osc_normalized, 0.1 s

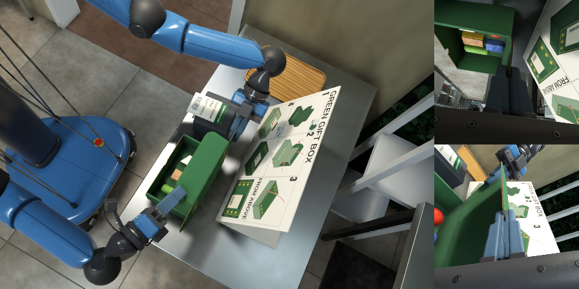R 628 -59 220, 32 95 -8, 29 -2 96, 1. L 684 164 158, -4 -64 -77, 100 -7 0, 5. Base. Camera 717 -214 991, -7 37 -93, 91 41 9

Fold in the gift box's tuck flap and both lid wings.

[0.000, 0.000, 0.000, 0.000, 0.000, 0.000, 0.49, 0.000, 0.000, 0.000, 0.000, 0.000, 0.000, 0.92, 0.000, 0.000, 0.000]
